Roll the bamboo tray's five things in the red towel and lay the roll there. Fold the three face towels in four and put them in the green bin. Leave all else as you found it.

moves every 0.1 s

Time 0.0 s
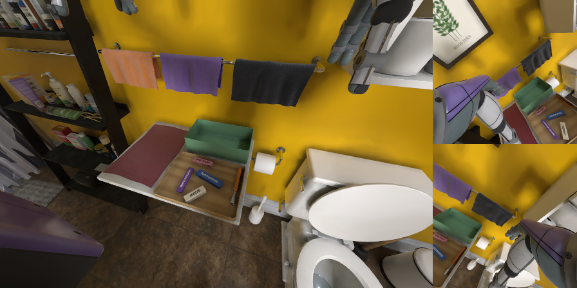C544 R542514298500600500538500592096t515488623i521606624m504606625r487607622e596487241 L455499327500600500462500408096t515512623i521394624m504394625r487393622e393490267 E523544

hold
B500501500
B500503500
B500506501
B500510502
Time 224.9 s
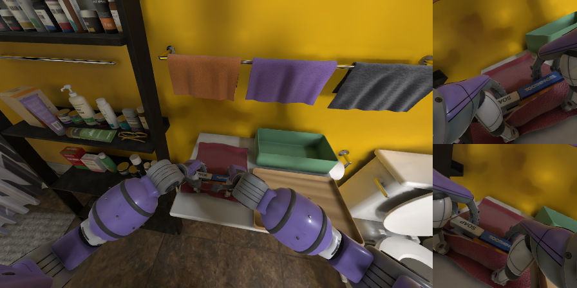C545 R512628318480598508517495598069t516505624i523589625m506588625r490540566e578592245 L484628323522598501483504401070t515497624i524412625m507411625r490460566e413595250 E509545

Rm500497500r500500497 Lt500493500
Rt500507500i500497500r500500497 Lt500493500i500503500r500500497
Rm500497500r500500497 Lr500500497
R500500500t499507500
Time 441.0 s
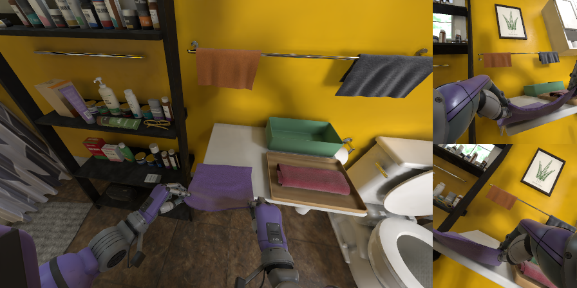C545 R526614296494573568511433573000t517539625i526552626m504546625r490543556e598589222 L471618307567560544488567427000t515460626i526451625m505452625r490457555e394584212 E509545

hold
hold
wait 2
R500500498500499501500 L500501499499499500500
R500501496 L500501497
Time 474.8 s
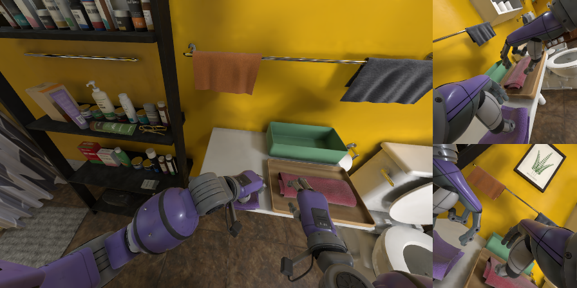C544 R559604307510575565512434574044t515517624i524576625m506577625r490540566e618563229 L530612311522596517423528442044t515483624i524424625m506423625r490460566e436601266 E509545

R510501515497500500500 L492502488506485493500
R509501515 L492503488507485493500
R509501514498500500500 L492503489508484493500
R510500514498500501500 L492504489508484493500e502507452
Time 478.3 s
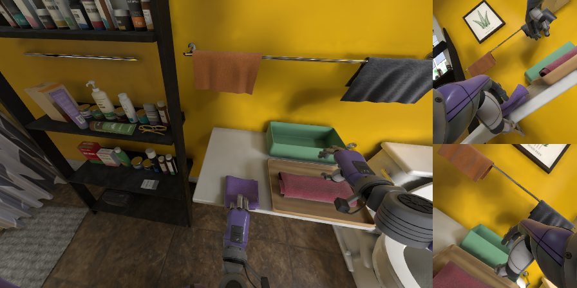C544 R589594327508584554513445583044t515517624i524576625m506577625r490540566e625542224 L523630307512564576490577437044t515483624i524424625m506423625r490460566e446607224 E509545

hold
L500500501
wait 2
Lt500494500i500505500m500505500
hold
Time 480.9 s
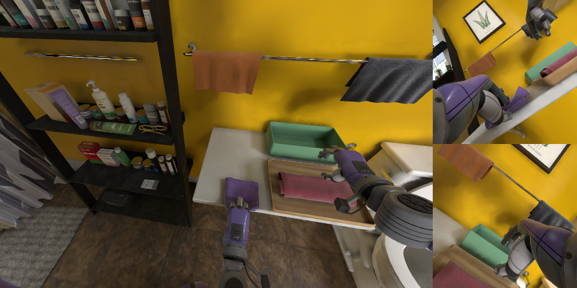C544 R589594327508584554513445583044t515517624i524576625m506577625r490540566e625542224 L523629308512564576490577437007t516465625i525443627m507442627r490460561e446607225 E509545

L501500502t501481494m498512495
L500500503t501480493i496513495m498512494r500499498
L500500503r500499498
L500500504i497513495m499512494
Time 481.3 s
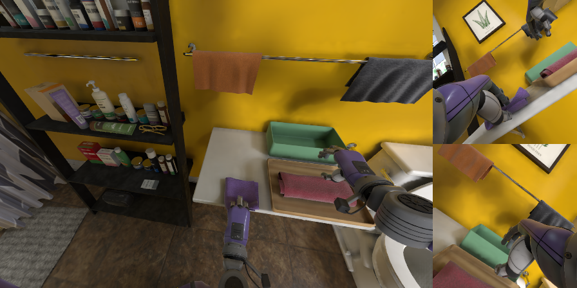C544 R589594327508584554513445583044t515517624i524576625m506577625r490540566e625542224 L523629309512564576489577437006t515465625i524444627m506442627r490459558e446607225 E509545

Lt501486495i498510496m500509496r500499499
Lt500490497i499508497m500507497r500499500
L500501504r500500502
Lr500500503
hold
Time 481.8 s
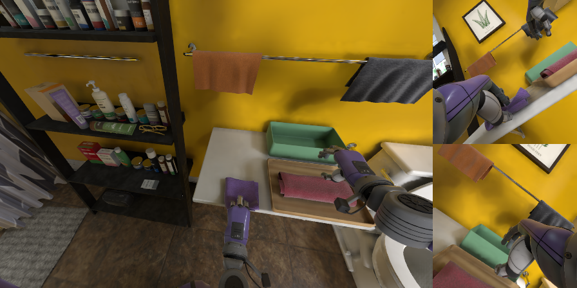C544 R589594327508584554513445583044t515517624i524576625m506577625r490540566e625542224 L523628309512564575490576436007t515466625i525444626m507442627r490458559e446607225 E509545

Lr500500502
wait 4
L500501503
L500500503
L500499502
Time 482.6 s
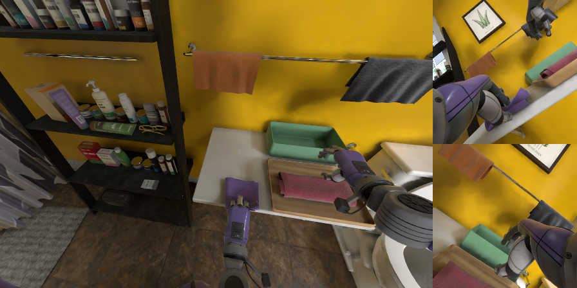C544 R589594327508584554513445583044t515517624i524576625m506577625r490540566e625542224 L523628309512565575489576436008t515466625i525444626m507443627r490458561e446607225 E509545

L500498502
L500497501
L500496500
L500494501499500500500
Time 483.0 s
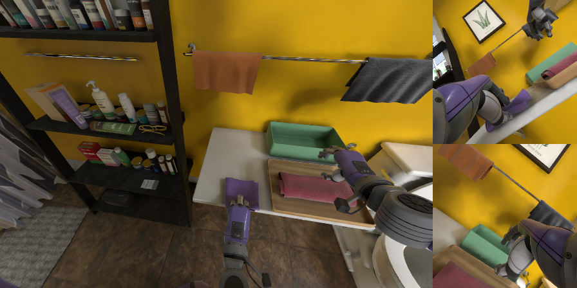C544 R589594327508584554513445583044t515517624i524576625m506577625r490540566e625542224 L523627309512565575489576436007t515466625i525445626m507443627r490458561e446607224 E509545

L500493501t500488497m499507497
L500491503498500500500t501486496i498508497m499508496
L500491504497500500500i498509497r500500499
L501490504497500500500t501485495m500509496
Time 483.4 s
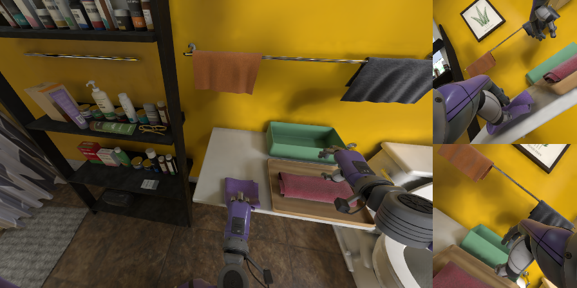C544 R589594327508584554513445583044t515517624i524576625m506577625r490540566e625542224 L523623310512567573489574433006t515466625i525445626m506443626r490458560e447607223 E509545

L501491504497500501500t501483495i497510497r500500498
L500494503t501482494m499510495
L500496502499500500500t501481494i497510496r500499498
Lt501480493i497511496m499511495
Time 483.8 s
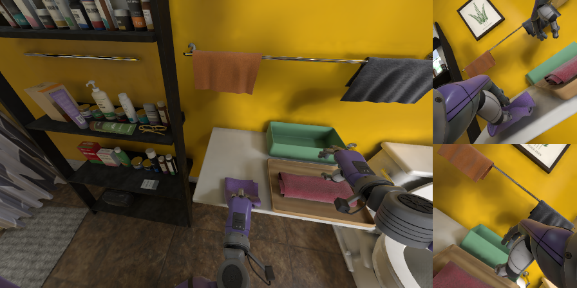C544 R589594327508584554513445583044t515517624i524576625m506577625r490540566e625542224 L523621311512569571489572432006t515466625i524446626m506443626r490458558e449607223 E509545

Lt502479492r500499498
Lt502478492i497512495m500512494
hold
Lr500500499
L500498501499500500500
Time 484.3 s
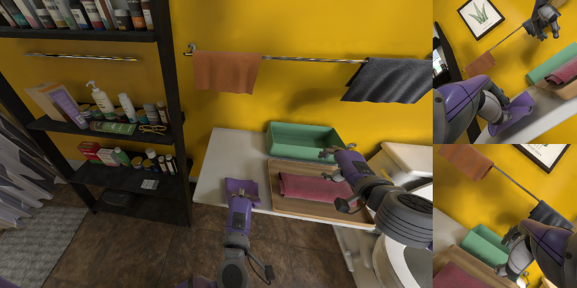C544 R589594327508584554513445583044t515517624i524576625m506577625r490540566e625542224 L523621311512569571489572432005t516466625i525446626m508444626r490457556e449607223 E509545

L500496502
L501492505497500501500e503500504
L501489507496500501500e504501509
L501485509495500501500e504502514
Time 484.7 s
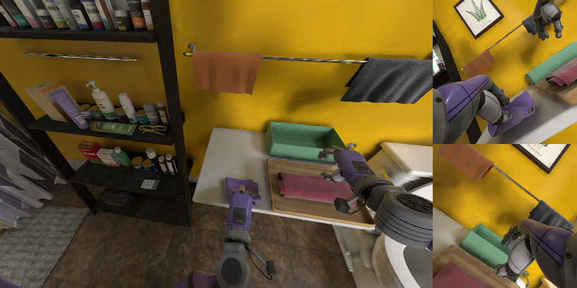C544 R589594327508584554513445583044t515517624i524576625m506577625r490540566e625542224 L524618313511572568488569429005t516466625i525446626m508444626r490457556e450607225 E509545

L502483511494500501500e506503516
L502481513493501501500e505503522
L502481513493502501500e502502527
L503481514494504501500e501501528
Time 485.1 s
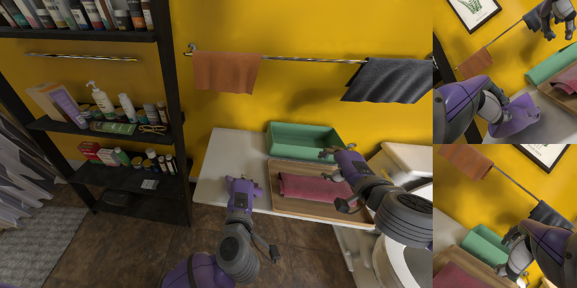C544 R589594327508584554513445583044t515517624i524576625m506577625r490540566e625542224 L524611318511578561487562423005t516466625i525446626m508444626r490457556e452608234 E509545

L503481516494506501500e499500533
L503480517494508501500e496498540
L503480517495509502500e494496544
L503481517495509502500e495494540
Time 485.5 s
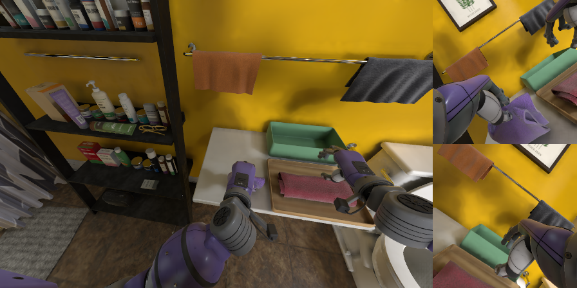C544 R589594327508584554513445583044t515517624i524576625m506577625r490540566e625542224 L526603324515583553477555420005t516466625i525446626m508444626r490457556e450607249 E509545

L503482516495510501500e496493534
L503482514496512501500e494491531
L503484512498513501500e490490529
L503485511499515500500
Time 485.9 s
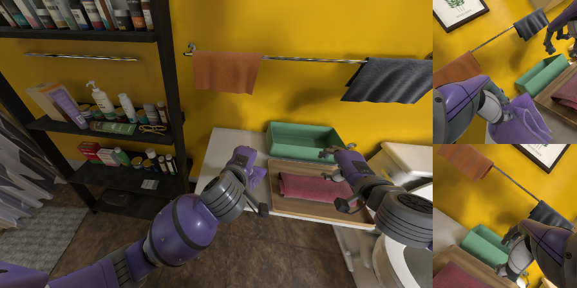C544 R589594327508584554513445583044t515517624i524576625m506577625r490540566e625542224 L528596330521586546463550422005t517466625i525446626m507445626r490457556e448604263 E509545

L503487510499516500500m498510495
L503487509500517500500
L503487509500517500500
L502487509500518500500
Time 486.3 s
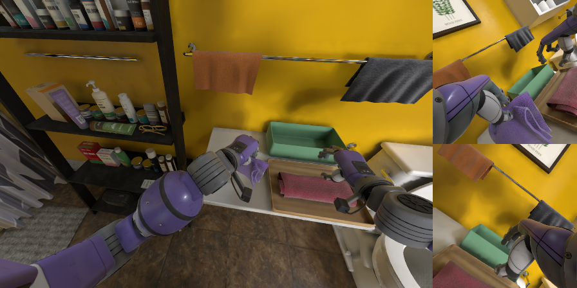C544 R589594327508584554513445583044t515517624i524576625m506577625r490540566e625542224 L529591333530587540447550431005t517466625i524446626m506445626r490457556e440598274 E509545

L502487509500518500500
L502487509500517499500
L503488509499517499500
L503489508499517499500
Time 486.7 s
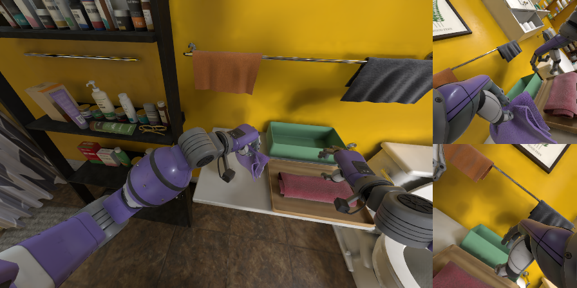C544 R589594327508584554513445583044t515517624i524576625m506577625r490540566e625542224 L531585337540587530430550449005t518466625i524446626m506446625r490457556e433589285 E509545

L503489507500517499500
L502491507500518499500
L502493506500518499500
L502493505500517499500
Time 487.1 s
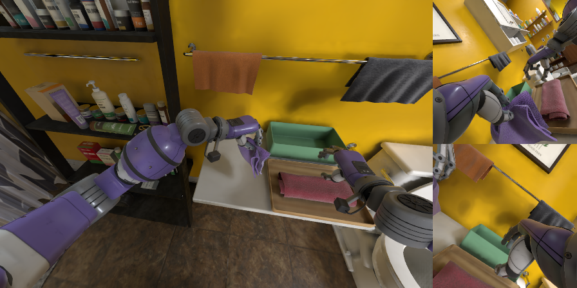C544 R589594327508584554513445583044t515517624i524576625m506577625r490540566e625542224 L532581340547586519420551468005t519466625i524446626m506446625r490457556e428579293 E509545

L502494504500517499500
L502494505500517498500
L502494505500517498500
L502494504500517498500
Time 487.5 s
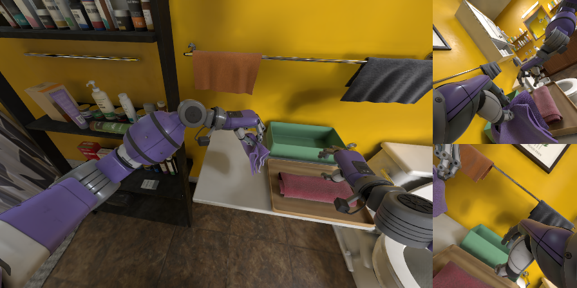C544 R589594327508584554513445583044t515517624i524576625m506577625r490540566e625542224 L533578341552585507416552488005t520466625i524446626m506447625r490457556e430574298 E509545

L503493504500517498500
L502494503500514499500
L502495502500512499500
L501497502500509499500
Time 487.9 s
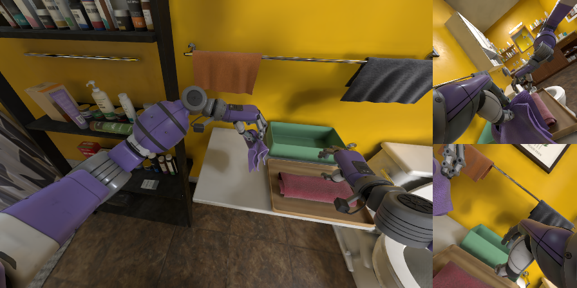C544 R589594327508584554513445583044t515517624i524576625m506577625r490540566e625542224 L534576342554584496416554506005t520466625i524446626m506447625r490457556e436571302 E509545

L501498501500506500500
hold
L500500500
hold
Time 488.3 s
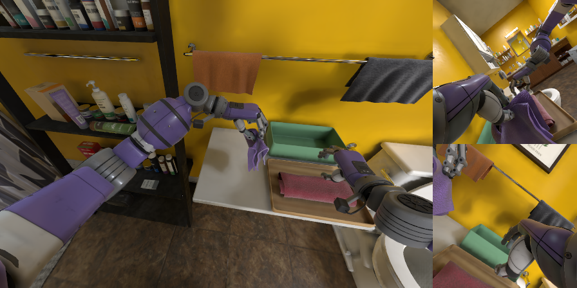C544 R589594327508584554513445583044t515517624i524576625m506577625r490540566e625542224 L534575342554584493417554510005t520466625i524446626m506447625r490457556e438570303 E509545

hold
hold
hold
hold
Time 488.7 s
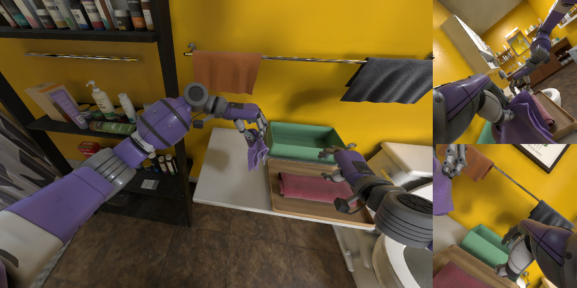C544 R589594327508584554513445583044t515517624i524576625m506577625r490540566e625542224 L534575342554584493417554510005t520466625i524446626m506447625r490457556e438570303 E509545

hold
hold
hold
hold
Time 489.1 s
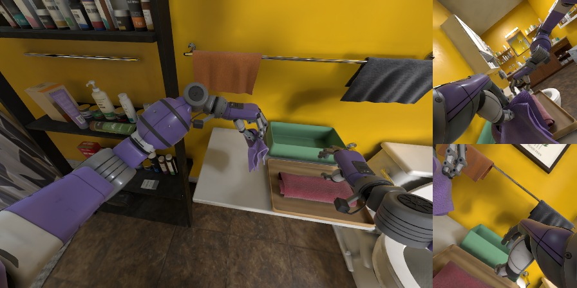C544 R589594327508584554513445583044t515517624i524576625m506577625r490540566e625542224 L534575342554584493417554510005t520466625i524446626m506447625r490457556e438570303 E509545

hold
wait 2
B503495500
B508488500
B513481500
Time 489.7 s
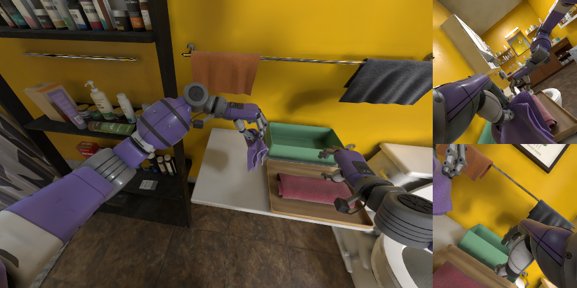C544 R589592323508584554512445583044t515517624i524576625m506577625r490540566e626540220 L534573339554584494417554509005t520466625i524446626m506447625r490457556e438568298 E509545

B518474500
B521469500
B523467500
B523467500
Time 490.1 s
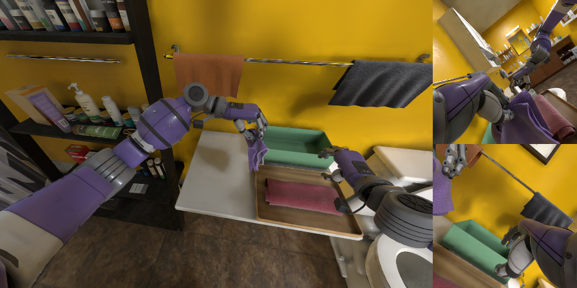C545 R589599320508584554512445583044t515517624i524576625m506577625r490540566e625547217 L534580335554584494416554509005t520466625i524446626m506447625r490457556e437575294 E509545

B522469500
B519473501
B514479501
B510485500
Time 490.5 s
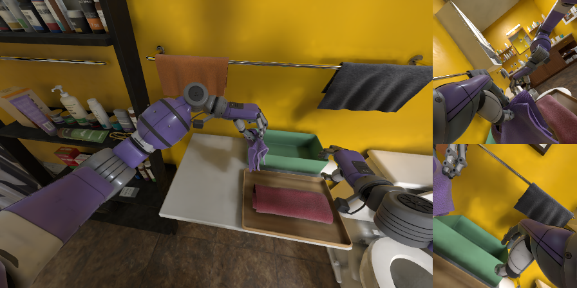C545 R587599323508584554512446583044t515517624i524576625m506577625r490540566e624547220 L532580338554584494416554510005t520466625i524446626m506447625r490457556e436575298 E509545

L499499499500500499500 B505493500
hold
B500500500
B501498500
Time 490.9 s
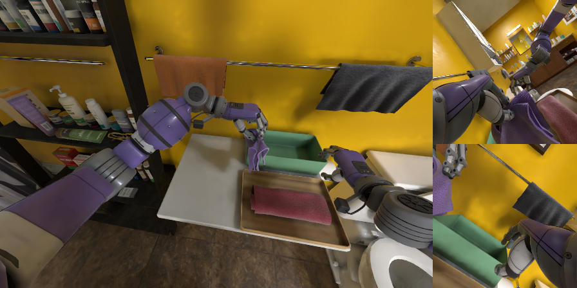C545 R586595322508584554512445583044t515517624i524576625m506577625r490540566e623543219 L531577338554584493417555510005t520466625i524446626m506447625r490457556e436572298 E509545

B502497500
B503496500
B503495500
L499500500 B504494500
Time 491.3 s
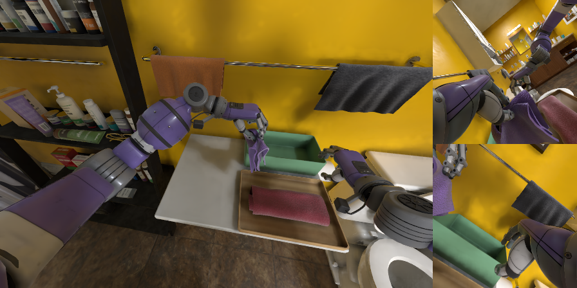C544 R587592319509584554514445583044t515517624i524576625m506577625r490540566e622540215 L533574335554584492417555511005t520466625i524446626m506447625r490457556e436569297 E509545

B504494500
B505494500
B505493500
B505492500
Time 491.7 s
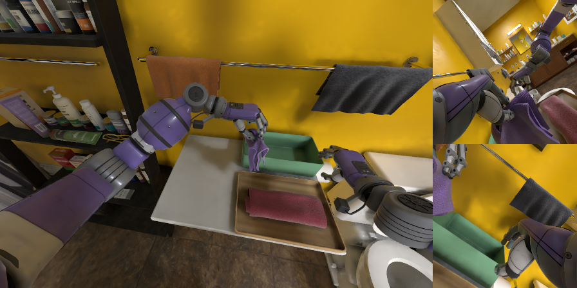C545 R586599316508584554512445583044t515517624i524576625m506577625r490540566e623547213 L531580332554584493417555510005t520466625i524446626m506447625r490457556e435575292 E509545

B505492500
B506491500
B506491500
B506491500
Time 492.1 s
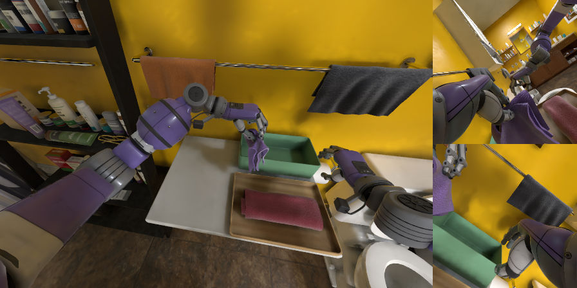C544 R586596321508584554512445583044t515517624i524576625m506577625r490540566e623544218 L532577337554584494417555509005t520466625i524446626m506447625r490457556e435572296 E509545

B506491500
B506491500
B507491500
B506491500
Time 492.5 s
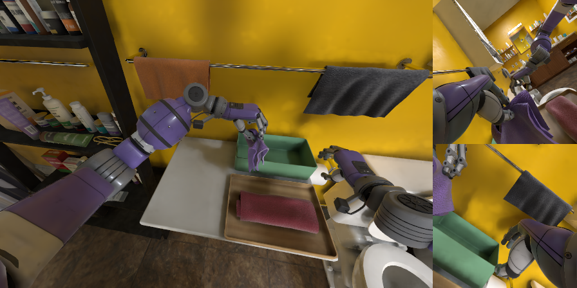C545 R585594321509584554513445583044t515517624i524576625m506577625r490540566e620542218 L530575337554584493417555511005t520466625i524446626m506447625r490457556e433571298 E509545

B506491500
B506492500
B506493500
B505493500
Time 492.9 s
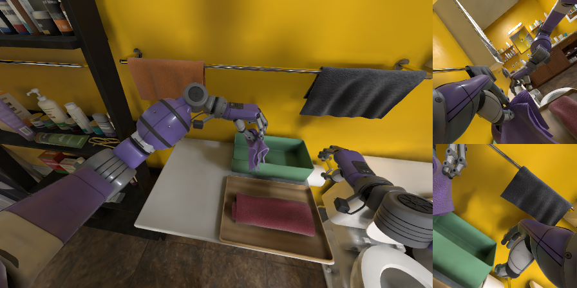C545 R587596322508584554512445583044t515517624i524576625m506577625r490540566e624544219 L532577337554584494417555509005t520466625i524446626m506447625r490457556e436572296 E509545

B504493500
B504493500
B504494500
B504495500
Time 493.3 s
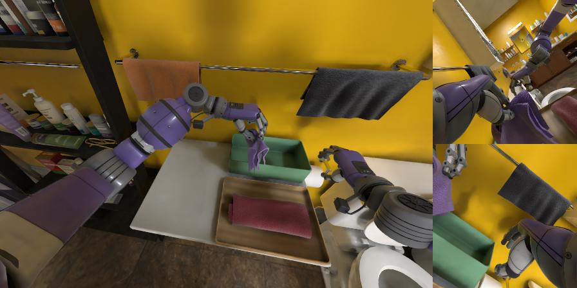C545 R587597321508584554513445583044t515517624i524576625m506577625r490540566e623545218 L532579337554584493417555510005t520466625i524446626m506447625r490457556e436574298 E509545

B503496500
B502497500
hold
B501499500
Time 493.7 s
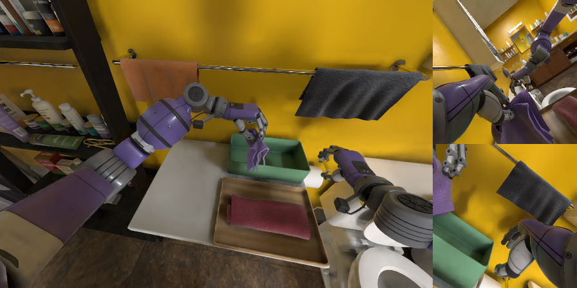C544 R588595321508584554512445583044t515517624i524576625m506577625r490540566e625543219 L533576336554584494417555509005t520466625i524446626m506447625r490457556e437571295 E509545

hold
hold
B500499500
hold
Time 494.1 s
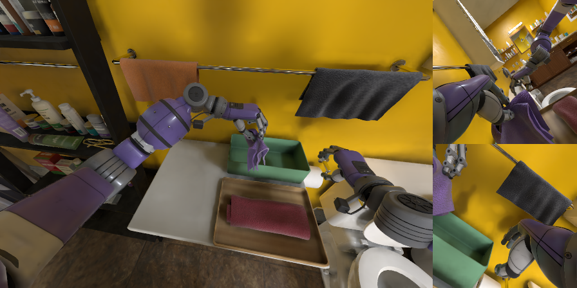C544 R588595321508584554512445583044t515517624i524576625m506577625r490540566e626543219 L533576336554584494417555509005t520466625i524446626m506447625r490457556e437571295 E509545

B501498500
hold
B502498500
B502498500
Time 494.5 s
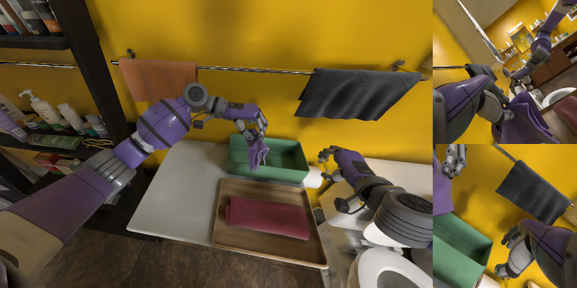C544 R588595321508584554512445583044t515517624i524576625m506577625r490540566e626543219 L533576336554584494417555509005t520466625i524446626m506447625r490457556e437571295 E509545

B502497500
B502497500
B502496500
B503496500
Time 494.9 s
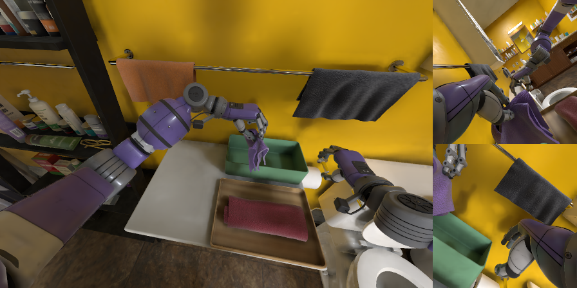C544 R588595321509584554513445583044t515517624i524576625m506577625r490540566e624543218 L533577337554584493417555510005t520466625i524446626m506447625r490457556e437572298 E509545

B503496500
B503496500
B503496500
B503496500
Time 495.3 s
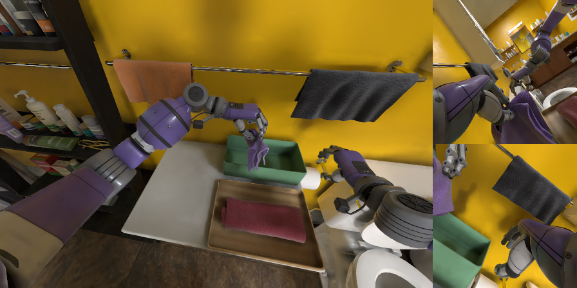C544 R588595321509584554513445583044t515517624i524576625m506577625r490540566e624543218 L533576337554584493417555510005t520466625i524446626m506447625r490457556e437572298 E509545

B503496500
B503495500
B503495500
B503495500
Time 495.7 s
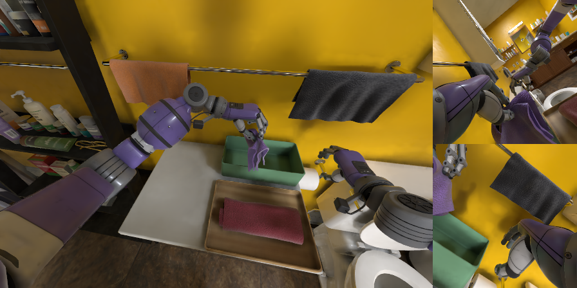C545 R587597323508584554513445583044t515517624i524576625m506577625r490540566e622545220 L532578339554584493417555510005t520466625i524446626m506447625r490457556e435573300 E509545

B503496500
B503496500
B503496500
B503496500
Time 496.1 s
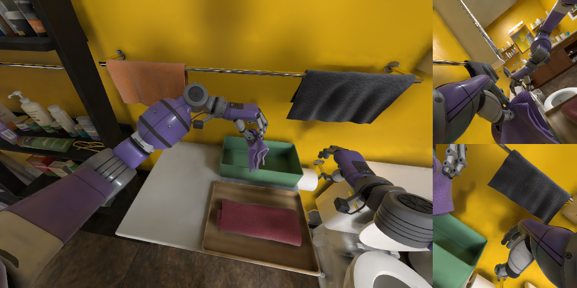C545 R589594317508584554513445583044t515517624i524576625m506577625r490540566e626542214 L535576333554584493417555510005t520466625i524446626m506447625r490457556e438571294 E509545

B503496500
B503496500
B502496500
B502496500
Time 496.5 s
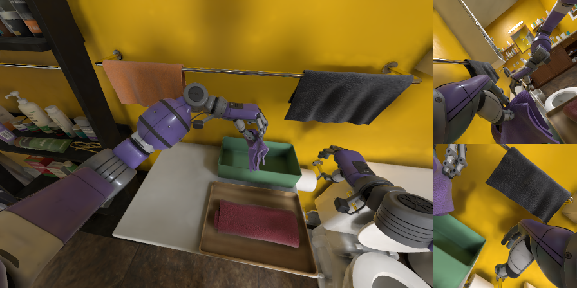C545 R586595315508584554513445583044t515517624i524576625m506577625r490540566e622543212 L532576331554584493417555510005t520466625i524446626m506447625r490457556e435571291 E509545

B502497500
B502498500
B502498500
B501498500
